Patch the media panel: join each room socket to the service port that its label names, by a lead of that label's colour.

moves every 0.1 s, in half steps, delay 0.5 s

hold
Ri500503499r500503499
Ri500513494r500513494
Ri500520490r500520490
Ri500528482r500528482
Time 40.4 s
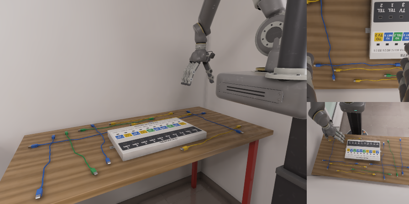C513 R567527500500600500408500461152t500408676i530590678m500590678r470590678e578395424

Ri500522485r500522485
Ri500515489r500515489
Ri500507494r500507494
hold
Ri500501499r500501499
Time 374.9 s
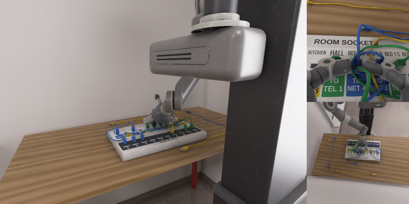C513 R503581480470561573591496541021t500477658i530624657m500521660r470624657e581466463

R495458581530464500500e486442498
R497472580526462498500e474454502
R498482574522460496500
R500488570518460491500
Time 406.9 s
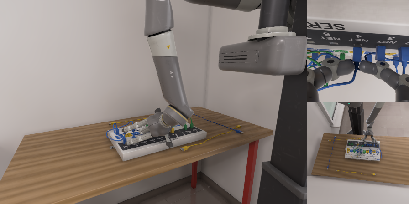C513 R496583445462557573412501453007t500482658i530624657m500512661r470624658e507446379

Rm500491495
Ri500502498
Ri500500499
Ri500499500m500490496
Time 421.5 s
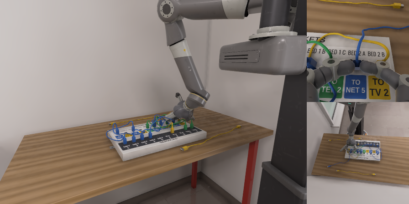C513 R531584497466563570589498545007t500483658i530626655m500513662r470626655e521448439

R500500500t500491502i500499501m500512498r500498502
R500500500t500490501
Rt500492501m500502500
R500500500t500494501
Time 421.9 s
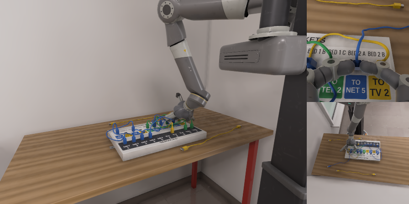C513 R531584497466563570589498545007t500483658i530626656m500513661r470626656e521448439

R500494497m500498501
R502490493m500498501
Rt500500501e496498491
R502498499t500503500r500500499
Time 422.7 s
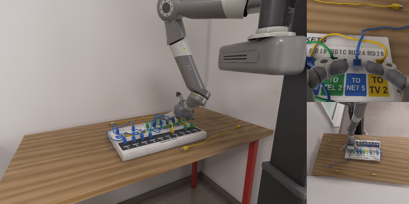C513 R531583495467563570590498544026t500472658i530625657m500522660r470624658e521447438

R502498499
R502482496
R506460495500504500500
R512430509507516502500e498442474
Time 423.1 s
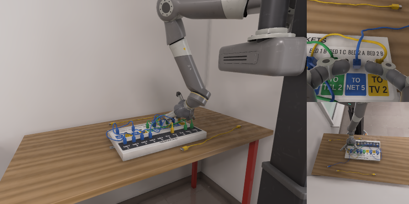C513 R531582495467563570590498544022t500476658i530625657m500521660r470625657e521447437

R517408527515530504500
R521414559522544506500
R525436588525554507500
R528458609521560505500
R529472613515560504500
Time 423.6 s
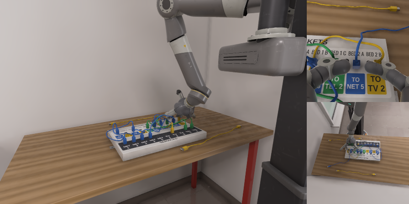C513 R533574496470561573592497540022t500476658i530625657m500521660r470625657e521439435

R530484607508556504500
R529492600504552505500
R528498591498544504500
R528504581494538505500
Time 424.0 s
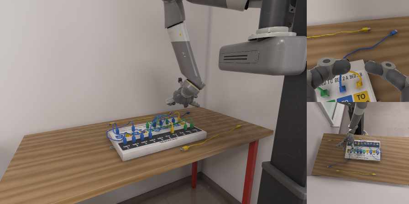C513 R539558514499548588600498503022t500476658i530625657m500521660r470625657e521431430

R530506577489534506500
R530510575486530508500
R531514572483528507500
R531518569479524508500
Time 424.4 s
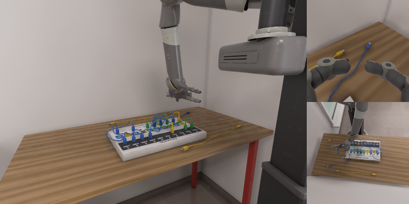C513 R546556535531545584594501465022t500476658i530625657m500521660r470625657e523434437

R533528565474520509500
R535540561473516510500
R535562554470512513500
R531580545468508514500
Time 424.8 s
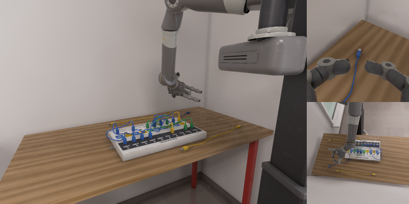C513 R552558549546553571584501445022t500476658i530625657m500521660r470625657e535437453

R521592529474504515500
R514590515482504513500
R506568505489502508500
R501544502495502504500
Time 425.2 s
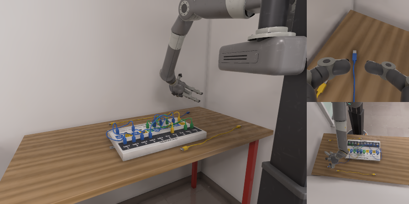C513 R559566563552568552574494433022t500476658i530625657m500521660r470625657e554446470

R497520500
R499506498
hold
hold
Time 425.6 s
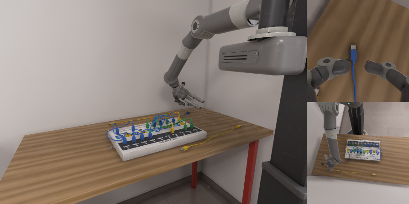C513 R564585568547581535571488431022t500476658i530625657m500521660r470625657e566466477

R505508506499500498500
R508518511495500496500
R510522510495500496500
R508520507498500497500
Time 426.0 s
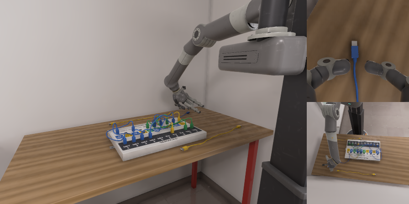C513 R564589568547582534571488431022t500476658i530625657m500521660r470625657e566469477

R504520502
R500522500
R498520501
R500518500
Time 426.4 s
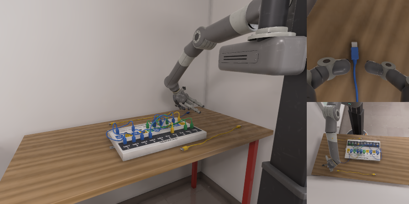C513 R565591570548582532571485431022t500476658i530625657m500521660r470625657e567477477

hold
hold
hold
Rt500504500m500495500
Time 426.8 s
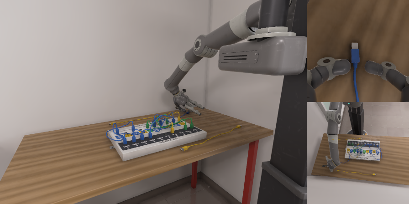C513 R566596570549581531571484431022t500476658i530625657m500521660r470625657e567484475

hold
Rt500504500m500495500
Rt500504500m500495500
Rm500495500
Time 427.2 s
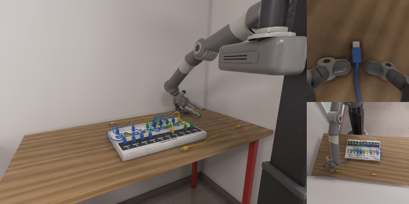C513 R566597570549581532571485431022t500476658i530625657m500521660r470625657e567486475

Rt500504500m500495500
Rt500504500m500495500
Rt500500499m500499499
R500498500t500505496i500497502m500488493r500496503
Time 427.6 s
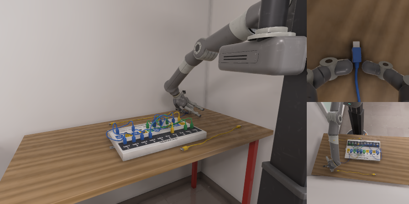C513 R566598570549581532571484431011t500481658i530625657m500515660r470625657e567486475

R500486500t500511492i500494506m500479485r500493506
R500468500t500511493i500493506m500482488r500493506
R500438497501502502500t500510494i500492506m500484491r500492506
R500416493504504505500t500509495i500492506m500486493r500492506
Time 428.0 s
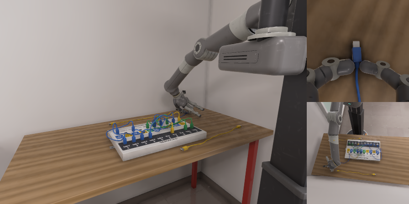C513 R566597570549581532571484431008t500482658i530625657m500513661r470625657e567486475

R496400488509510508500t500510494i500492506m500485491r500492506
R493398480514516515500t500512493i500492505m500482489r500492505e518366504
R489400471517520520500t500514492i500492505m500479487r500492505e522364493
R489406461521526525500t500516490i500492505m500477485r500492505
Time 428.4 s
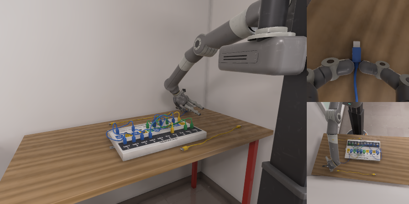C513 R566588570548581532570486430007t500482659i530616664m500512660r470616664e567475477

R486420451523530531500t500517489i500492505m500475483r500492505
R482434446524530532500t500519487i500492504m500473480r500493504
R485452449519528529500r500496502
R487466455515524524500m500473481
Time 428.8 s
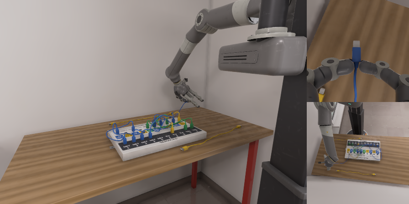C513 R564566565542583537562503422007t500481659i530607670m500512660r470606671e570445477

R492482469510516517500i500496501r500498500
R494490482506510511500
R497496492r500497501
Rt500518488i500499501m500475483r500497501
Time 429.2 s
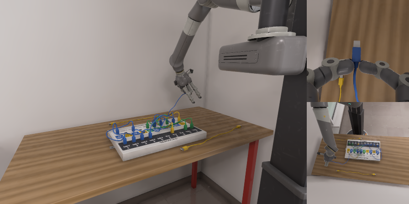C513 R561554555532585543543527414007t500481659i530598675m500512660r470599675e568421469

Rt500515490i500497502m500479487r500494503
Rt500511492i500494503m500485491r500493503
Rt500510494i500497501m500487493r500496502 B500500501
Ri500500499r500501500 B497500510
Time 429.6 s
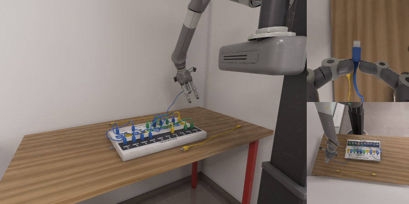C513 R559551550528585545532536412007t500481659i530594676m500512660r470596675e566415465

Ri500503499 B492500527
B488500544
R495496494t500511493i500503499m500485491r500502499 B485499556
R496498498t500510493m500487492r500501499 B483499561
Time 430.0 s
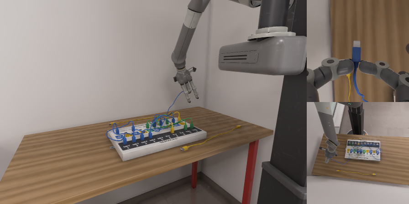C513 R559551550528585545533535412007t500481659i530590678m500512661r470591678e566415465

B483499559
B486499550
B490500536
R502502503 B495500517
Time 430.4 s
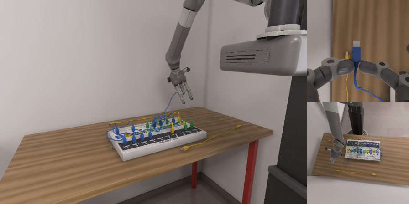C513 R535551536521585548545535418007t500482659i530594677m500512661r470594677e556415455

R505502504
R505500504
hold
hold
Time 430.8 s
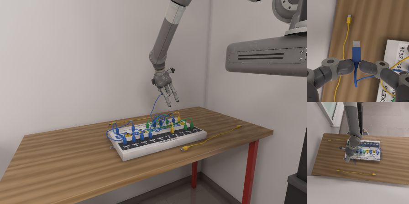C513 R515551520515585551555535424007t500482659i530594676m500512661r470594676e545415440

hold
hold
R504492489498498504500
R508484474493496510500
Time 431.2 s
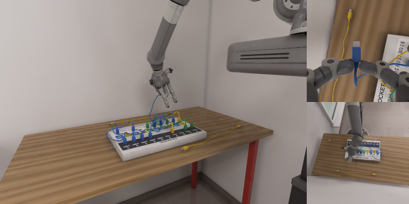C513 R515551520515585551556535425007t500482659i530594676m500512661r470594676e545415440

R510486450482492523500
R513492430472490536500t500511493m500485491
R512498429471494541500t500512492m500482489r500501500
R508500437474498542500t500514491m500480488
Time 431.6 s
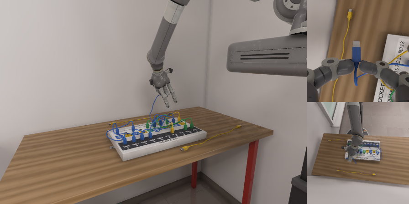C513 R515551519514585550556535425007t500482659i530594676m500512661r470594676e546413439

R503504440474502539500t500516489m500477484
R501504447475506541500t500518488m500474482
R503506450477508542500t500519487m500473481
R504508448475512543500
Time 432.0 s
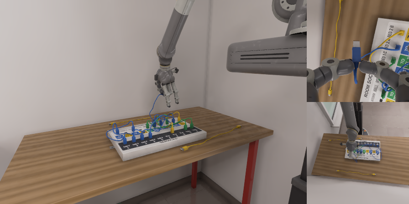C513 R517549504487593534550535421007t500482659i530594676m500512661r470595676e561402442

R501510444474518549500
R500510443472524553500e624560550
R500512443470528554500
R500512446474530552500
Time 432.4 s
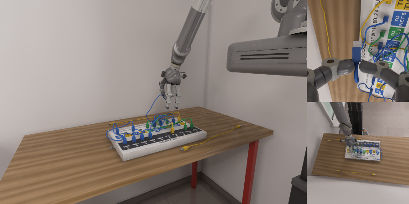C513 R517550494464591521537534414007t500482659i530594676m500512661r470595676e581401450

R498514444477532549500
R494516442476536545500
R494518442477540539500
R494520445479542535500e540610530
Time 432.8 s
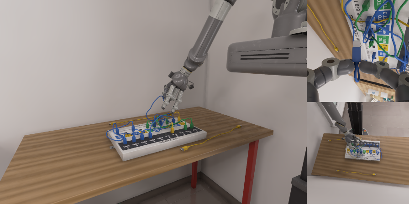C513 R516552480433573514505523403007t500482659i530594676m500512661r470595676e605412459

R492522446478544531500e532618526
R492524449477546527500e520624520
R490526450477546519500e502624513
R488530454476548515500t500518488m500475484r500499500
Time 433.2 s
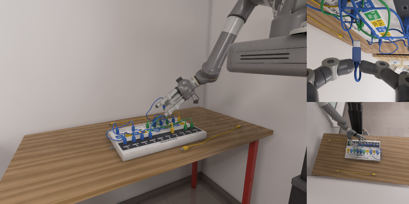C513 R515554468418552524473503404007t500482659i530594676m500512661r470595676e616429466

R489536458476548508500t500519486m500473481
R491546464478546501500
R491554472482544493500e457614489
R493552480486534491500e465592486
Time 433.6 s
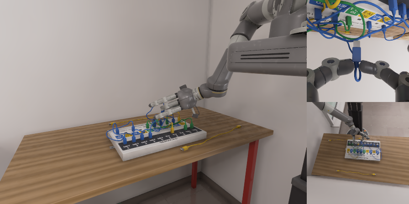C513 R513559459421544542447482417007t500482659i530594676m500512661r470595676e620455471

R497540490491522492500e470556490
R499524498496512495500t500518488m500474483e478528494
R500510500t500515490i500497501m500479487r500497501
Rt500511492i500494502m500484491r500495502
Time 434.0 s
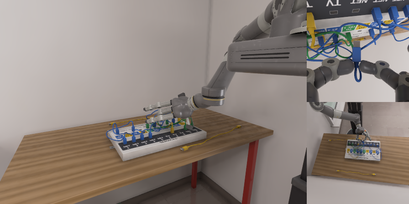C513 R511570450441553560420470448007t500482659i530594676m500512661r470594676e613481470

Rt500510493i500497501m500487493r500497501
Ri500501500r500501500
Ri500513494r500514493
Ri500517491m500486492r500517491
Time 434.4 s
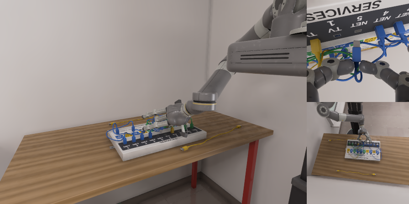C513 R511575450447556563415471455007t500482659i530594676m500512661r470593677e608489468

Rt500509494i500517491r500517491
Ri500516490r500516490
Ri500515490m500486491r500515490
Rt500509495i500513490r500513490
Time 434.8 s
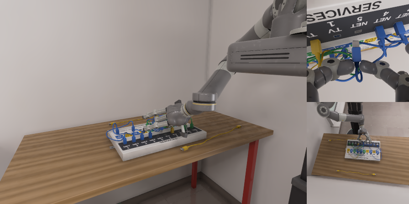C513 R511575450447556563416471455007t500482658i530594676m500513662r470594676e608489468

Ri500510492r500510492
Ri500507494r500507494
hold
hold
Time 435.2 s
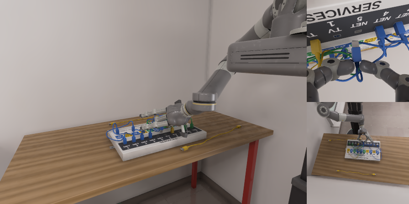C513 R511575450447556563416471455007t500482658i530617663m500513662r470617663e608489468

R493502508494486509500e524472505
R485504514490472520500e558460504
R491510512490474517500e562474499
R500514503493486508500e535492497
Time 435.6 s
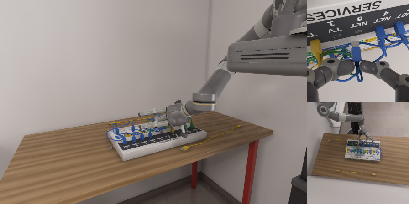C513 R511575450447556563416471455007t500482658i530625656m500513662r470625656e608489468

R499514498e510504497
R496516498e499510498
R499514498e496510498
R500512500e496508498
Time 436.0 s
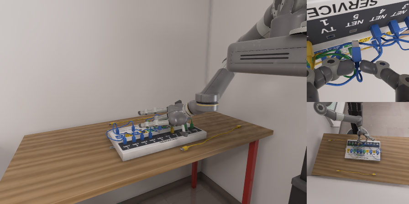C513 R509576452434553552426461446007t500482658i530626656m500513662r470626656e617484469

R500510500
R502508499
R503504500502500499500
R502502499505500496500
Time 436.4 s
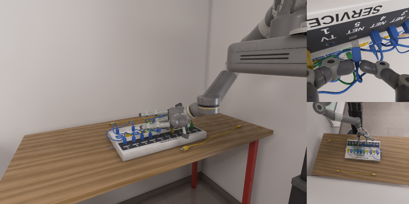C513 R508579451432553550427460444007t500482658i530626656m500513662r470626656e617485468

R495502496512500489500
R491502494517500480500
R488502491521500477500
R490504490519500479500
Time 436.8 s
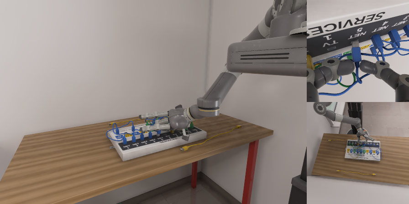C513 R509581452433553551427461444007t500483658i530626656m500513662r470626656e617486468

R494506492514500485500
hold
hold
hold
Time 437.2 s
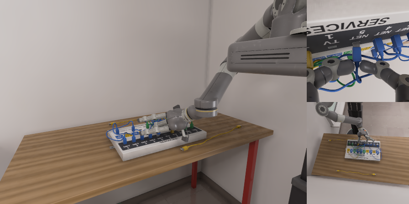C513 R507581450440555558423479440007t500483658i530626656m500513662r470626656e606486469

R497506502502502496500
R494508502504502495500
R495510504502500499500
R499512506
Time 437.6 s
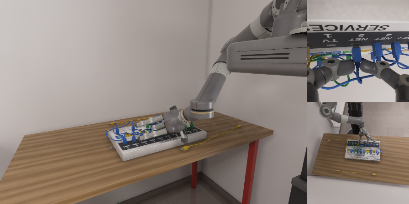C513 R507581449442555560422485439007t500483657i530626656m500513662r470626656e600487469

R499514506498500501500
R498516507
R498520504
R500520503
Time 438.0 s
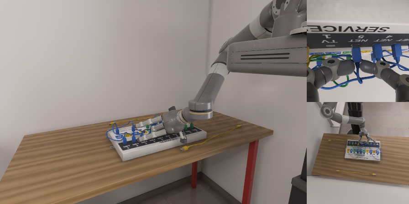C513 R506582450443555561422487439007t500483657i530626656m500514662r470626656e598488469

R500518503
hold
hold
R500508503t500504498m500492496
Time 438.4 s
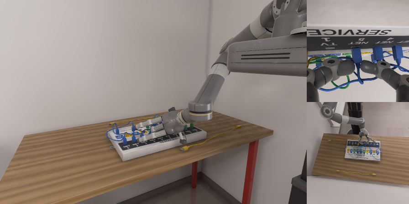C513 R506584450443555561422487439008t500483657i530626656m500514661r470626656e598488469

R500502500t500499500m500499500
Rt500498500m500501500
R503498500t500497500m500503500
R506482498500500503500t500496500m500505500
R510464497500496503500t500494500m500508500
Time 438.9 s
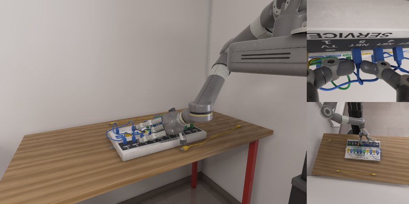C513 R506584450443556561422487439008t500483657i530626656m500514661r470626656e599488469

R524442502509478498500t500496501i500499501r500499501
R538428507520460493500m500504500
R545434514527450490500
R545448521534448485500m500500499
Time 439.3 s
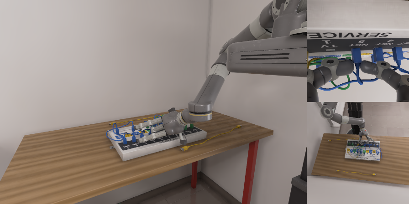C513 R506582450443556560422486439013t500480657i530626656m500516661r470626656e599487469

R545462527539448481500
R544468529539450479500
R547474530539452479500e521404485
R547478530539454479500
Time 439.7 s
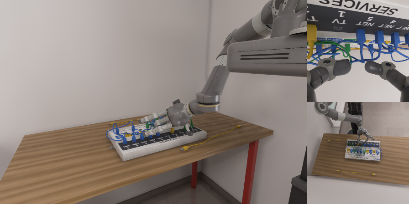C513 R513568451431551551440498420023t500476658i530625656m500522661r470625656e608467472

R545480531539454476500
R545482531540454473500
R544486529540456473500
R546486528537456473500
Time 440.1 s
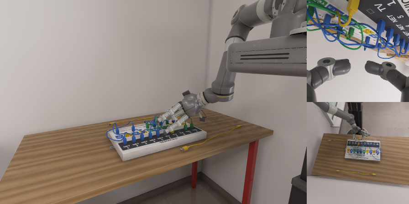C513 R522561456422550539471527408022t500476658i530625657m500522660r470625657e613443470

R547488530536454471500
R544490529537454470500
R546490528537456470500e485444469
R549490529535456469500e486446468
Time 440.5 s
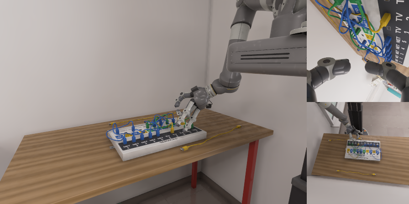C513 R532557462421555527511556418022t500476658i530625657m500522660r470625657e612425465

R550492528533454468500e482450469
R549492529535454467500
R547494527534456465500
R548496524531456465500
